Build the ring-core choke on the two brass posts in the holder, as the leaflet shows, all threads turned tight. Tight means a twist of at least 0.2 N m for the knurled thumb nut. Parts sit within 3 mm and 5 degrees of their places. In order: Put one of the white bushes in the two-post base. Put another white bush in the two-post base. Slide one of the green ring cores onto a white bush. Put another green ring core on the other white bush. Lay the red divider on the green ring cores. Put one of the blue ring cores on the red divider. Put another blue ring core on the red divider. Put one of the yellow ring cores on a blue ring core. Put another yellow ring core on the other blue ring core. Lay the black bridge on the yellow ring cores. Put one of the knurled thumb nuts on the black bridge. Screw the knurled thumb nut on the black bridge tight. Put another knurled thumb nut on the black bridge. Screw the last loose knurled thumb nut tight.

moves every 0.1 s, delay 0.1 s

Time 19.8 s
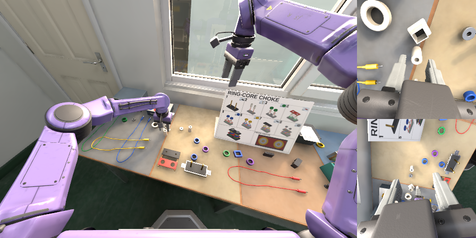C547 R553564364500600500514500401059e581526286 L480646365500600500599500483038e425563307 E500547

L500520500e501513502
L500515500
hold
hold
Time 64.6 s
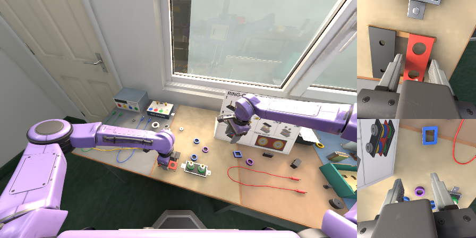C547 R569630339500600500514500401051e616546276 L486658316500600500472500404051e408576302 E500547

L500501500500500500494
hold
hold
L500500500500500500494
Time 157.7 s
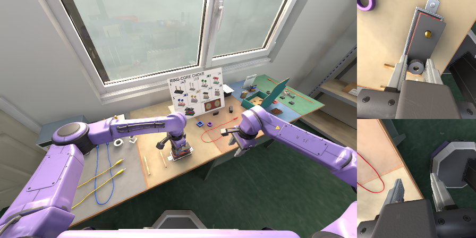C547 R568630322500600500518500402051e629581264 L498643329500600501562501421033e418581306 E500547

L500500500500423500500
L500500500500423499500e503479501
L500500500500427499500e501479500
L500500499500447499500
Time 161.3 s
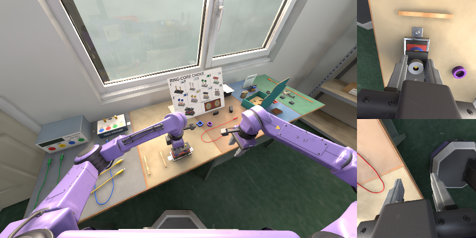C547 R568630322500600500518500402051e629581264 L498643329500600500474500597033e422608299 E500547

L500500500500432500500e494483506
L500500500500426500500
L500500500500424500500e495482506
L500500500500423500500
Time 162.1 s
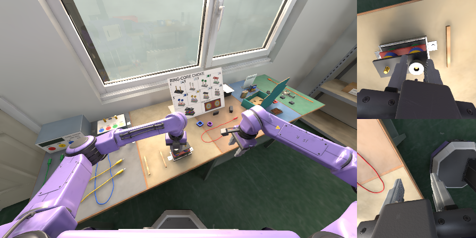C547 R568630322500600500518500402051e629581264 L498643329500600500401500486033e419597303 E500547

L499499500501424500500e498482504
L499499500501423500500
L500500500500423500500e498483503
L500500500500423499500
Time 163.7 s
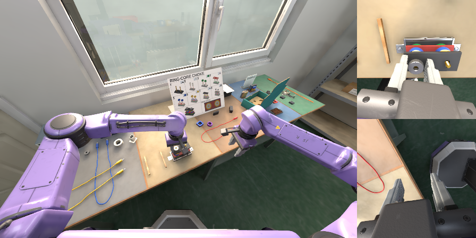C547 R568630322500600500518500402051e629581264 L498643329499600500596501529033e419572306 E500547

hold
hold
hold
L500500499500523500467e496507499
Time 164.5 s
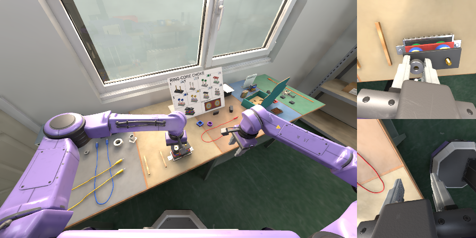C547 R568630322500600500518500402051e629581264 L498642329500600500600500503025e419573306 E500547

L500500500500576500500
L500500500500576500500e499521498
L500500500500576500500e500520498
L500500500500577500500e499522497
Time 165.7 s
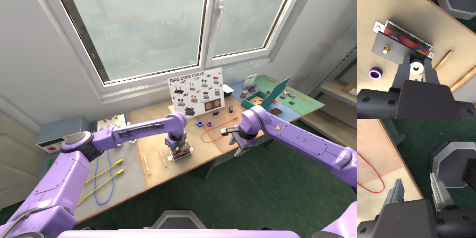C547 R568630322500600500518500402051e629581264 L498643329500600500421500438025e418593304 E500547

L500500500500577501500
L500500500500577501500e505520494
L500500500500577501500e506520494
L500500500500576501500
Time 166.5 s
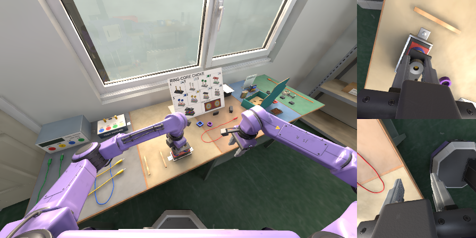C547 R568630322500600500518500402051e629582264 L498643329500600500446500584025e421606300 E500547

L500500499500486500500e499498501
L500500500500449500500
L500500500500432500500e495484506
L500500500500426500500
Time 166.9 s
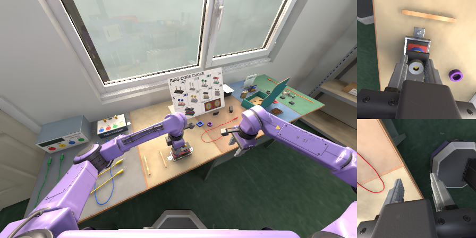C547 R568630322500600500518500402051e629582264 L498643329500600500454500589033e421606300 E500547

L500500500500424500500e494482506
L500500500500423500500
L500500500500423499500e495482505
L500500500500424499500e495481505
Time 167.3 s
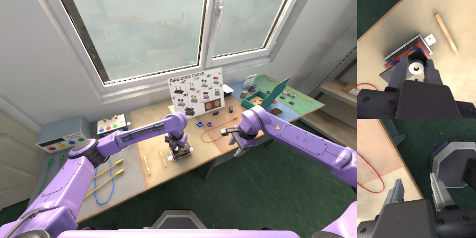C547 R568630322500600500518500402051e629582264 L498643329499600500404499528033e420600302 E500547

L500500500500424499500e496483504
L500499500500424500500e498481505
L499499500500423500500e497482504
L499500500500423500500
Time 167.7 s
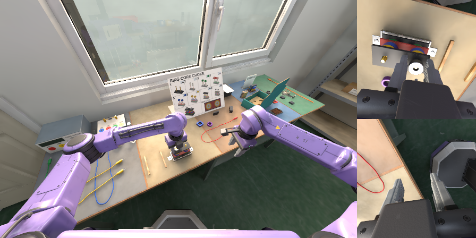C547 R568630322500600500518500402051e629582264 L498643329500600500415500447033e418594303 E500547

L500500500500423500500e499481504
L500499500500423500500
L500499500500424500500e499481503
L500499500500424500500e501482503
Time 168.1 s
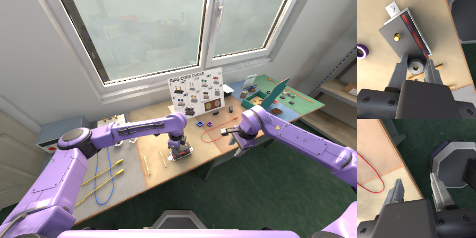C547 R568630322500600500518500402051e629582264 L498643329500600500483500401033e418588305 E500547

L500500500500424500500
L500500500500423500500e500481502
L500500500500423499500
L500499500500423499500e499480501
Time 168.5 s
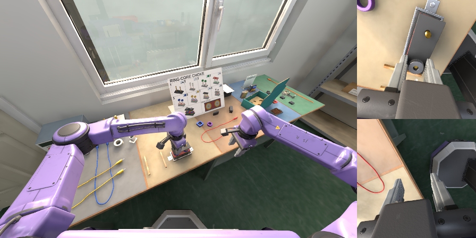C547 R568630322500600500518500402051e629582264 L498643329499600500561501421033e418581306 E500547

L500499500500424499500e501481501
L500499500500424500500e503481501
L500500500500427500500
L499500500500446500500e501486500
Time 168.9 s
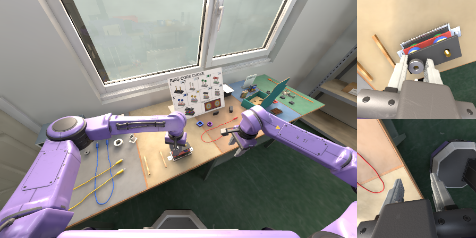C547 R568630322500600500518500402051e629582264 L498643329500600500600500493033e418575306 E500547

hold
hold
L500500500500496500500
hold
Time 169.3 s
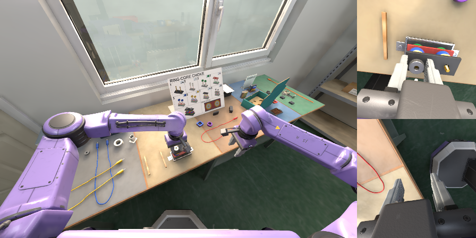C547 R568630322500600500518500402051e629582264 L498643329500600500592500538033e419572306 E500547

hold
hold
L500500499500523500467
L500500499500547500500e498513500
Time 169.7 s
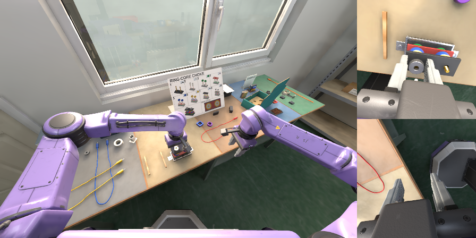C547 R568630322500600500518500402051e629582264 L498643329500600500592500539030e419572306 E500547

L500500499500566500500e496518499
L500500500500573500500e497521499
L500500500500575500500e499522499
L500500500500576500500e497521498
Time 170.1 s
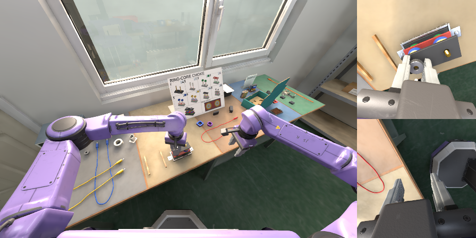C547 R568630322500600500518500402051e629581264 L498643329500600500596500472025e418576306 E500547

L500500500500576501500e499521498
L500500500500577501500
L500500500500577501500e501519498
L500500500500577500500e500521497
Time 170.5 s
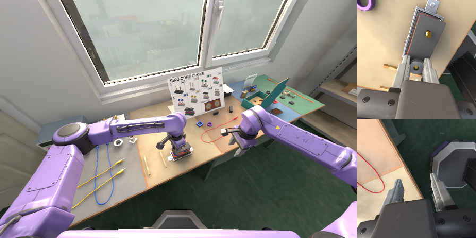C547 R568630322500600500518500402051e629582264 L498643329500600500544500410025e418583305 E500547

L500500500500576500500
L500500500500576500500e501521496
L500500500500577500500
L500500500500577500500e503521496
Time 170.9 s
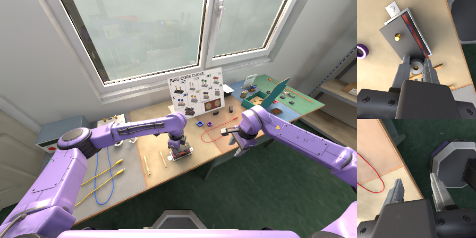C547 R568630322500600500518500402051e629582264 L498643329500600500463500407025e418588305 E500547

L500500500500577500500e503520496
L500500500500576500500e503521495
L500500500500576500500e504520495
L500500500500577501500e504519495
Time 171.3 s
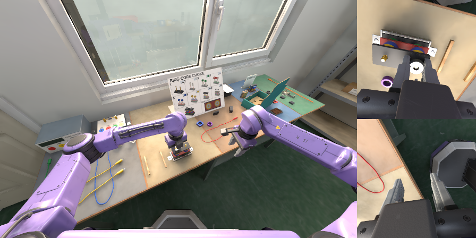C547 R568630322500600500518500402051e629582264 L498643329500600500406500465025e418595303 E500547

L500500500500577501500e505520494
L500500500500577501500
L500500500500576500500e506519494
L500500500500576500500
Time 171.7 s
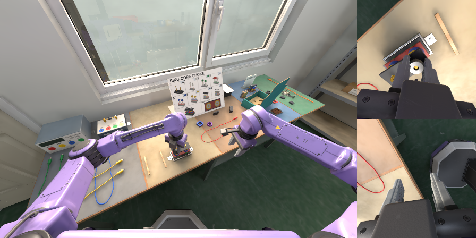C547 R568630322500600500518500402051e629582264 L498643329500600500412500547025e420601302 E500547

L500500500500577500500e508520493
L500500500500569500510
L500500500500530500508e504509496
L500500499500485500500
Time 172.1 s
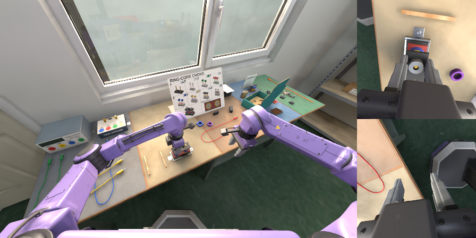C547 R568630322500600500518500402051e629582264 L498643329500600500471500596034e422607299 E500547

L500500500500449500500e495487505
L499500500500432500500e494482507
L500500500500426500500e494483506
L499500500500425500500
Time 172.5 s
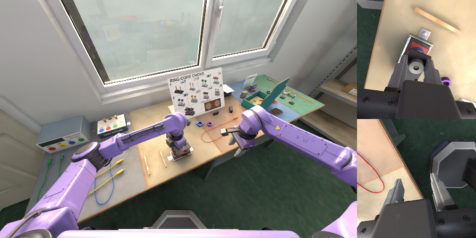C547 R568630322500600500518500402051e629582264 L498643329500600500430500571033e421604300 E500547

L500500500500424500500e495481506
L500500500500423500500e496481506
L500499499500423500500e496482505
L500500500500423500500
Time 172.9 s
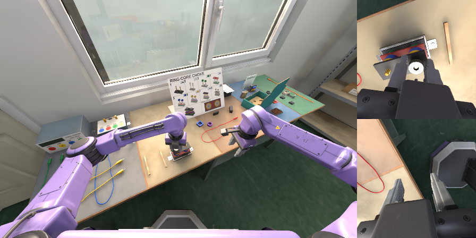C547 R568630322500600500518500402051e629582264 L498643329500600500400500496033e419598302 E500547

L500499500500424500500e498481505
L500500500500424500500
L499500500500424500500e498481504
L499500500501423500500e497482503
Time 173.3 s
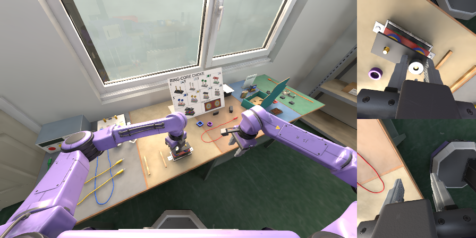C547 R568630322500600500518500402051e629582264 L498643329500600500436500424033e418592304 E500547

L500499500500423500500
L500499500500423500500e500483503
L500499500500423500500
L500500500500424500500e499482502
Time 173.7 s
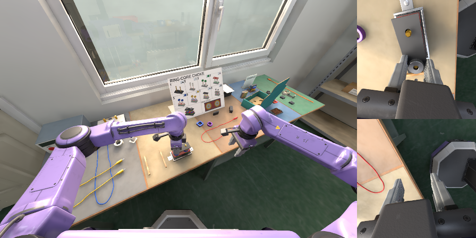C547 R568630322500600500518500402051e629582264 L498643329499600500514500401033e418586305 E500547

L500500500501424500500e500481502
L500500500500424499500
L500499500500423499500e502480502
L500499500500423499500e501480501
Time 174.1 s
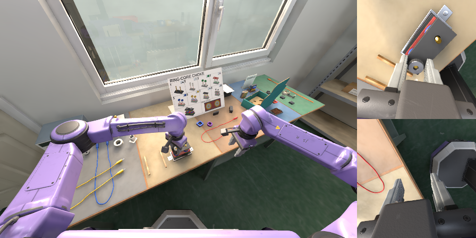C547 R568630322500600500518500402051e629582264 L498643329500600500583500444033e418580306 E500547

L500499500500423500500e503481501
L500499500500427500500
L499500500500447500500
L499500500500469500500
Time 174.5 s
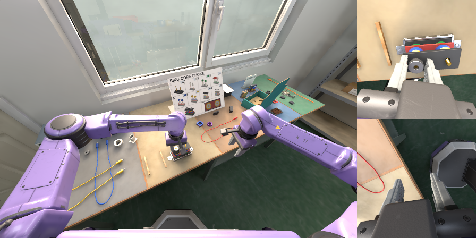C547 R568630322500600500518500402051e629582264 L498643329500600500597500522033e419573306 E500547

hold
hold
hold
hold
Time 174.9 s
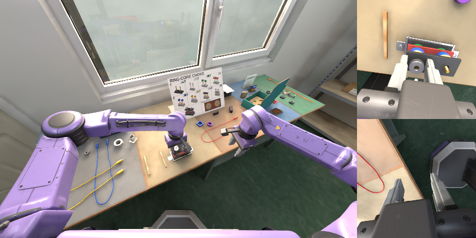C547 R568630322500600500518500402051e629582264 L498643329500600500592500540033e419570306 E500547

L501500500500524500467e498511500
L500500500500547500500
L500500500500566500500e497521499
L500500500500573500500e497522499
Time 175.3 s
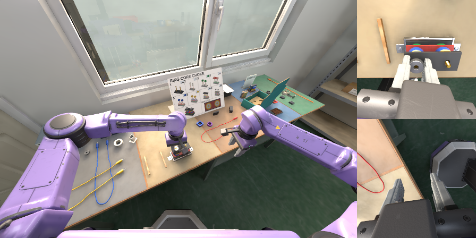C547 R568630322500600500518500402051e629582264 L498643329500600500599500512025e419573306 E500547

L500500500500575500500
L500500500500576500500e497521498
L500500500500577500500e499522498
L500500500500577500500
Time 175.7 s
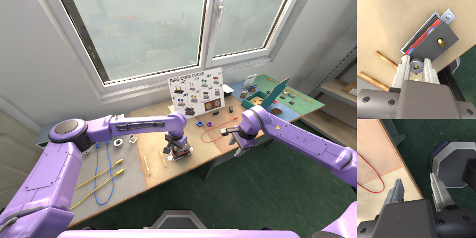C547 R568630322500600500518500402051e629582264 L498643329500600500577500436025e418579306 E500547

L500500500500576500500e499522497
L500500500500576501500
L500500500500576501500e501521497
L500500500500577501500
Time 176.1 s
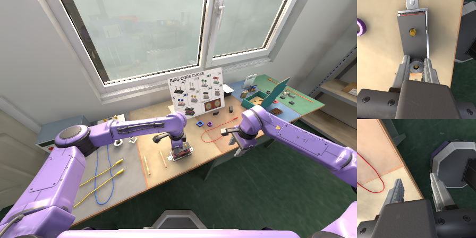C547 R568630322500600500518500402051e629582264 L498643329500600500504500400025e418585305 E500547

L500500500500577500500e502521496
L500500499500577500500e503520496
L500500499500577500500e503522495
L500500499500577500500
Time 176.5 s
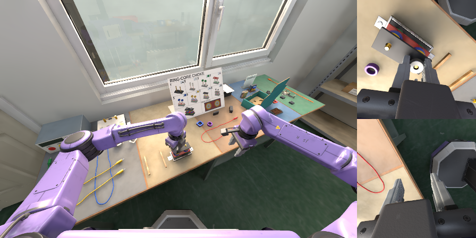C547 R568630322500600500518500402051e629582264 L498643329500600500428500430025e418592304 E500547

L500500500500576500500e504520495
L500500500500576501500
L500500500500576501500e505520494
L500500500500577501500
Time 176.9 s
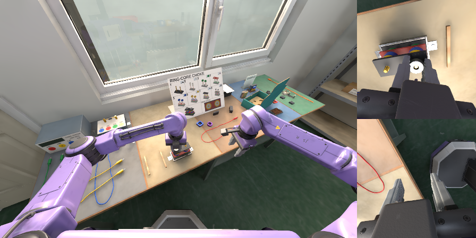C547 R568630322500600500518500402051e629582264 L498643329500600500400500506025e419598302 E500547

L500500500500577501500e506521493
L500500500500577501500
L500500500500577501500e507521493
L500500500500569501510
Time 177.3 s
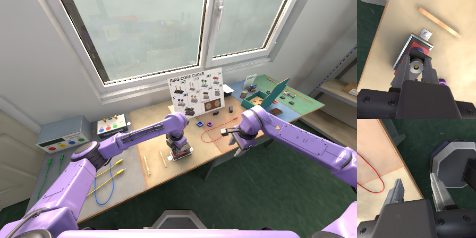C547 R568630322500600500518500402051e629582264 L498643329500600500438500579025e421604301 E500547

L500500500500530500508e503510496
L499501499500485500500
L499500500500449500500e495488504
L499500500500432500500
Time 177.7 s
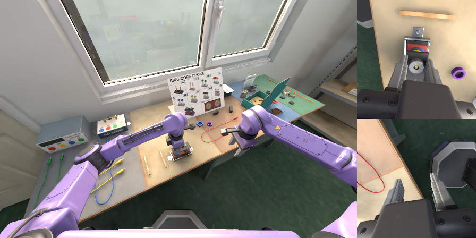C547 R568630322500600500518500402051e629582264 L498643329500600500462500592033e422607299 E500547

L500500500500426500500e494482506
L500500500500424500500
L500500500500424499500e495482506
L500500500500423499500e495483505
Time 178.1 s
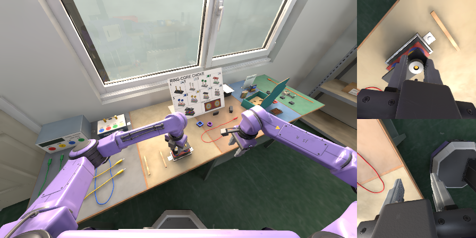C547 R568630322500600500518500402051e629582264 L498643329499600500407499537033e420601302 E500547

L500500500500423499500
L500499500500423500500e497482505
L500499500500424500500
L500500500500424500500e498482504
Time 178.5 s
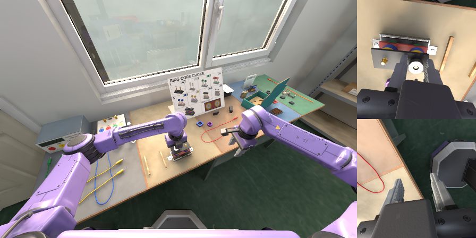C547 R568630322500600500518500402051e629581264 L498643329500600500410500456033e418595303 E500547

L500500500500424500500e498481504
L500500500500423500500e498483503
L500499500500423500500
L500499500500423500500e499481503
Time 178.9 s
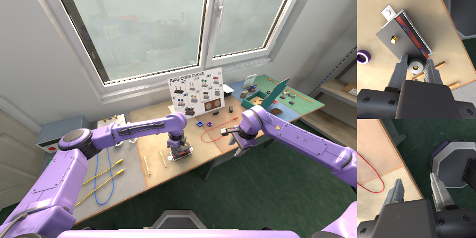C547 R568630322500600500518500402051e629582264 L498643329500600500472500404033e418589305 E500547

L500500500500423500500
L499500500500424500500e499482502
L499500500500424500500
L500499500500424499500e499482501
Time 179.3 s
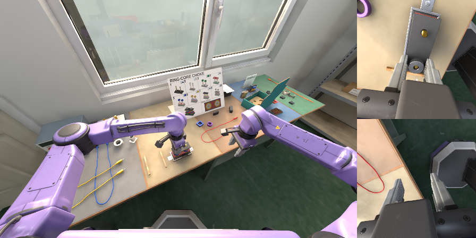C547 R568630322500600500518500402051e629582264 L498643329499600500553500415033e418583306 E500547

L500499500501423499500
L500499499500423500500e501481502
L500500499500423500500
L500500500500427500500e504483501
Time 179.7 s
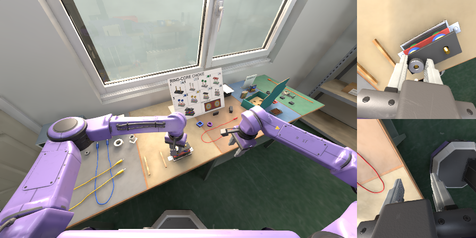C547 R568631322500600500518500402051e629582264 L498644329500600500599500483033e418577306 E500547

L500500500500447500500
L500500500500469500500
hold
hold
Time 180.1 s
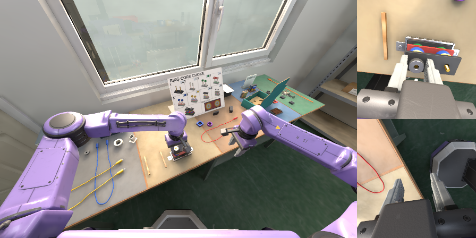C547 R568630322500600500518500402051e629582264 L498643329499600500593501538033e419571306 E500547

hold
hold
L500500500500524500467
L500500500500547500500e497514500
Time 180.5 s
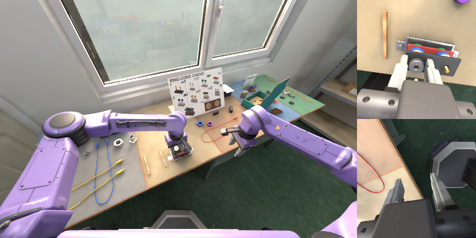C547 R568630322500600500518500402051e629582264 L498643329499600500592501539033e419571306 E500547

L500500500500566500500
L500500500500573500500e497522499
L500500500500575500500e496523498
L500500500500576500500
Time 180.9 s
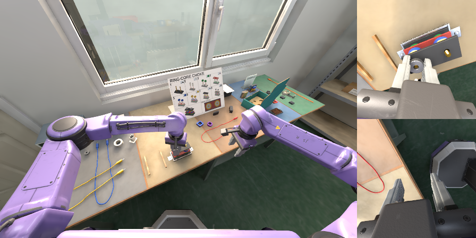C547 R568630322500600500518500402051e629582264 L498643329500600500596501472024e419576306 E500547

L500500500500576500500e499522498
L500500500500577500500
L500500500500577501500e499522497
L500500500500577501500
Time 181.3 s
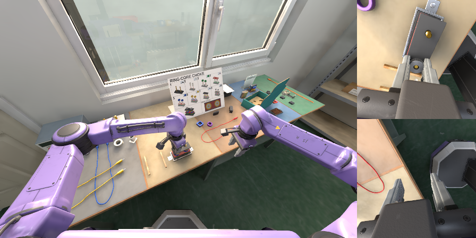C547 R568630322500600500518500402051e629582264 L498643329500600500544500410024e418582305 E500547

L500500500500577501500e501521497
L500500499500574500500
L500500499500561500500e501517497
L500500499500546500500
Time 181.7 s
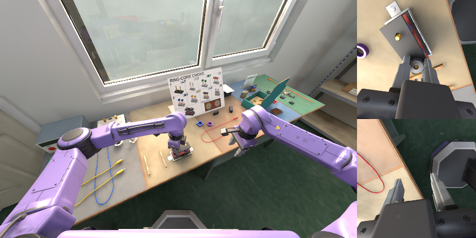C547 R568630322500600500518500402051e629581264 L498643329500600500465500406024e418588305 E500547

L500500499500535500500
L500500499500529500500e501508498
L500500499500527500500
L500500499500526500500
